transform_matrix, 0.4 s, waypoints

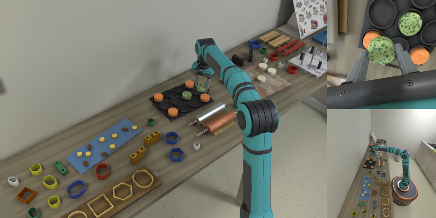R 564 -566 99, 0 -1 -100, 100 7 0, 49. Camera 79 742 1181, 35 -65 -67, -88 -48 0
matrix: -0.069 0.998 0.000 0.564 0.998 0.069 -0.007 -0.566 -0.007 0.000 -1.000 0.099; gripper: 0.049

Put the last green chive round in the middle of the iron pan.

matrix: -0.069 0.998 0.004 0.652 0.998 0.069 -0.003 -0.494 -0.003 0.004 -1.000 0.080; gripper: 0.048
